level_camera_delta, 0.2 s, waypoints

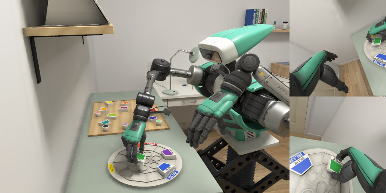R -39 496 761, 0 100 1, -46 1 -89, 40, tips 15 19 124, 23 74 125, 6 74 125, -10 42 56, -22 42 51. L 171 314 581, 0 100 0, 91 0 42, 96, tips 15 12 123, 21 -106 124, 4 -106 125, -13 -107 122, -28 -104 102. Base. Camera 570, -1 32 95, 100 2 0

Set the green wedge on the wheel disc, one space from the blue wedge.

R500508470499478499485t502529492i499484496m499486495r500499501l500500500 L500500500
